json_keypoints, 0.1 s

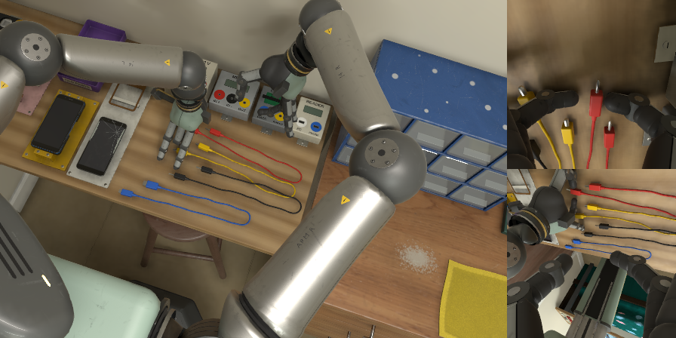R 592 -146 213, -25 42 -87, -6 -90 -42, 39, tips 0 -30 145, 23 100 131, 0 28 146, -23 100 131. L 582 -5 0, -1 1 -100, 98 -19 -1, 24, tips 0 22 129, 23 -101 131, 0 -20 130, -23 -101 131. Base. Camera 76 -232 1126, 38 4 -92, 31 -95 9
{"right": {"points": [621.9, -196.6, 317.7, 593.7, -119.0, 225.7, 590.4, -172.9, 200.5], "thumb": [0.0, -29.7, 144.7], "index": [23.0, 100.3, 131.2], "middle": [0.0, 27.5, 146.2], "ring": [-23.0, 100.3, 131.2]}, "left": {"points": [583.4, -5.6, 120.1, 604.1, -8.8, -0.1, 560.7, -0.3, 0.3], "thumb": [0.0, 22.0, 128.7], "index": [23.0, -100.7, 131.0], "middle": [0.0, -19.9, 130.5], "ring": [-23.0, -100.7, 131.0]}, "base": [0.0, 0.0, 0.000]}

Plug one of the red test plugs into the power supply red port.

{"right": {"points": [621.4, -197.4, 318.1, 593.3, -119.5, 226.4, 590.0, -173.6, 200.9], "thumb": [0.0, -29.6, 144.8], "index": [23.0, 103.4, 128.2], "middle": [0.0, 27.9, 146.2], "ring": [-23.0, 103.4, 128.2]}, "left": {"points": [583.1, -5.6, 117.4, 604.0, -9.0, -2.8, 560.3, -0.4, -2.4], "thumb": [0.0, 22.8, 128.6], "index": [23.0, -102.8, 128.8], "middle": [0.0, -20.5, 130.2], "ring": [-23.0, -102.8, 128.8]}, "base": [0.0, -0.1, 0.000]}
